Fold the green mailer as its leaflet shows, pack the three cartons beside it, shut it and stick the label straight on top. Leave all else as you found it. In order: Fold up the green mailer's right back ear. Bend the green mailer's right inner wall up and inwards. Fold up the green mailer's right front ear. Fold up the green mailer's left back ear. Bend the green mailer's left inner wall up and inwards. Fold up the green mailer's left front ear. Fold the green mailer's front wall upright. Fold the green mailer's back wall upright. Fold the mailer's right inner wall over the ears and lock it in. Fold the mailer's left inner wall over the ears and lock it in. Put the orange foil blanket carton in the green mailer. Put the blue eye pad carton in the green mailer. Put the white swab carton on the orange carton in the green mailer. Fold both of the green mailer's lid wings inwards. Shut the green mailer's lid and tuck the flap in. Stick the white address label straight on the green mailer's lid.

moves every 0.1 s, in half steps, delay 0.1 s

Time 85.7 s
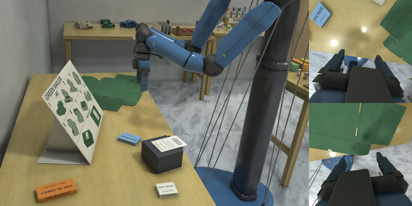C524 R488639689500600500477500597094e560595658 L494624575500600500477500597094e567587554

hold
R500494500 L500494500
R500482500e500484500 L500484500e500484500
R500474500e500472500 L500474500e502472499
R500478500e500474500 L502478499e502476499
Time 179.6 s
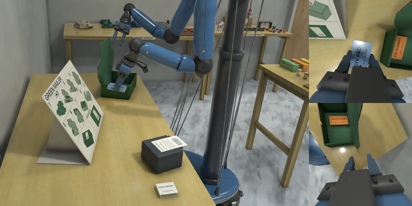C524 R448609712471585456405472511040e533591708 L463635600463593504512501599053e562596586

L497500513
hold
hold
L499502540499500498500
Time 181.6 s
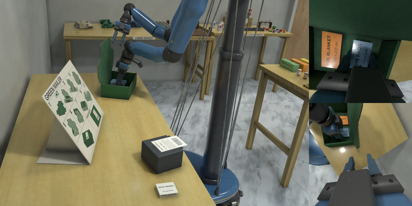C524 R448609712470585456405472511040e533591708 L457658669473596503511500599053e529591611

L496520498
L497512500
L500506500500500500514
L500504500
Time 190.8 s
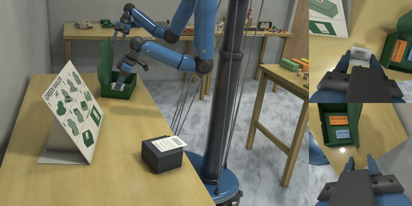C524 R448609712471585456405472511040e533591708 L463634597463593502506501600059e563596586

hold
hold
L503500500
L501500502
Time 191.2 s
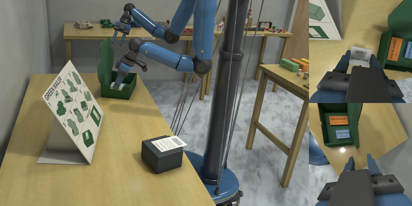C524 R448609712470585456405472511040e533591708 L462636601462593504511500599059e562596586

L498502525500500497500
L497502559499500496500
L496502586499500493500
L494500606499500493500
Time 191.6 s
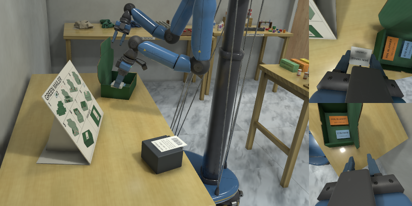C524 R448609712470585456405472511040e533591708 L462636610465593503511501599059e559596586

L495494613499500493500
L497488613502500493500
L497500606502502493500
L492522594501502492500
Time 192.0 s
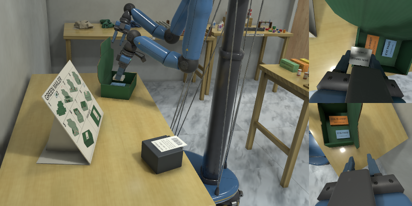C524 R448609712470585456405472511040e533591708 L461635635469595503511500599059e547597590

L488542561501500494500
L486560524
L485568504
L485568497
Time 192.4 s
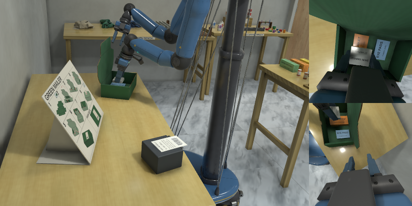C524 R448609712470585456405472511040e533591708 L458648646473596503511501599059e538595597

L487554497
L492534499
L496516501
L500508500500500500514
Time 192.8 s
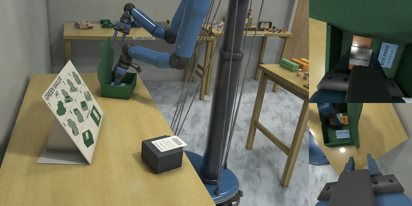C524 R448609712470585456405472511040e533591708 L456656646473596503512500599059e537595598

L502504499
hold
hold
hold
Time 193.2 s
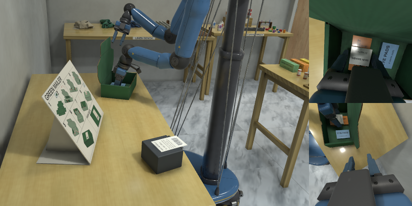C524 R448609712470585456405472511040e533591708 L456657646473596503512500599073e537595598

L500482500
L500458500
L504446499
L512444498
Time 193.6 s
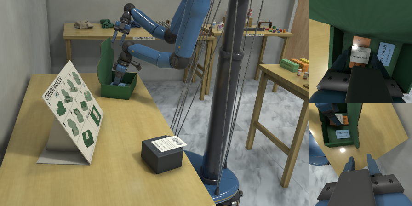C524 R448609712470585456405472511040e533591708 L456651646472596503512500599073e537595598

L517444499
L519446498500500500467
R498500473 L513454466500520503500
R495500437 L505464421498546510500
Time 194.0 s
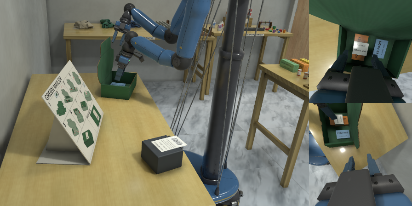C524 R448609712470585456405472511040e533591708 L460639645472596504514500599073e539596597

R496498441 L495486390499558514500
R500498472 L488508378500562516500
L473518382500562516500
L460520391498560517500
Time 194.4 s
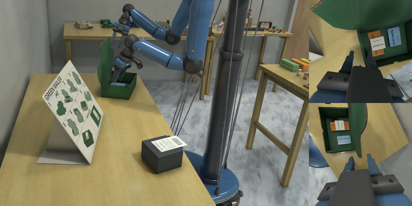C524 R447609702470585456405472511040e534591705 L458637621467593518555503583040e551597588

L436516410498560517500
L409510433497562515500
L406478468497562515500
L424434508500562516500
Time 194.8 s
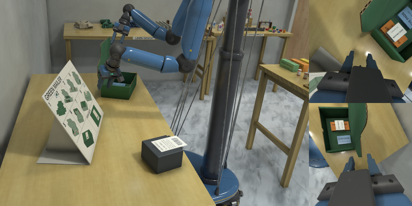C524 R447609703470585456405472511040e534591705 L442639604468589533587513549040e543596588

L459402539500562516500
L495386553497562515500
L515398553499554514500
L519422542500540510500
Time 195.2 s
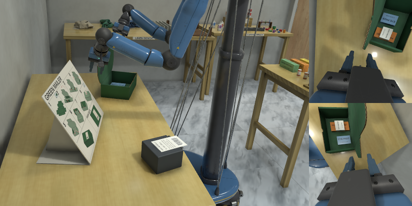C524 R447609702471585456404472511040e534591705 L435618612477586546597524504040e525593587

L512456524499524506500
L504484507
L500498500502502499500
L500500500
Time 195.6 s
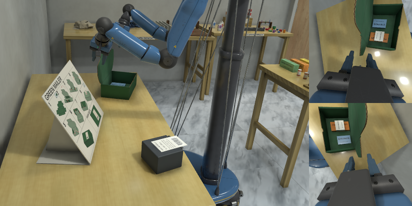C524 R447609702471585456405472511040e534591705 L437609616481585549595527489040e521592588

hold
hold
hold
L501500502
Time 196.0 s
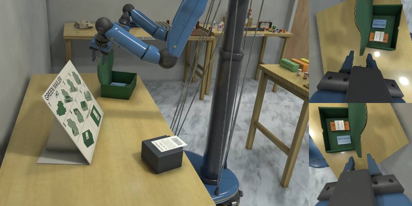C524 R447609703470585456405472511040e534591705 L437609616481585549596527489040e521592588

hold
hold
R502502499 L501502502
R498520488500500490500 L502520509498500491500
R495538475498500481490 L501538517498500481490
